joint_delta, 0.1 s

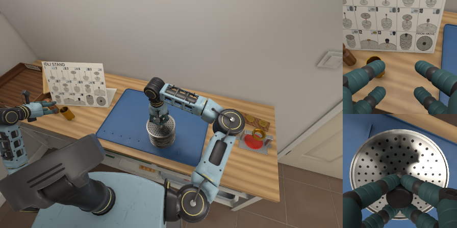R joints 102 33 -89 101 102 -96 -29, 448 -91 217, 0 0 -100, -12 99 0, 0, tips 19 -7 129, 19 8 129, -19 8 129, -19 -8 129. L joints 8 48 36 120 57 -93 91, 480 470 272, 76 0 -64, 0 -100 0, 34, tips 19 25 131, 19 -25 131, -19 -26 131, -19 26 131. Torso joints 679. Base. Camera -13 -201 892, 60 6 -80, 6 -100 -4

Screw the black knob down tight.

R515502475504509518793500t499509496i500484492m500484492r500514493 L500500499499500500500501t500500500i500500500m500500500r500501500 B500500500
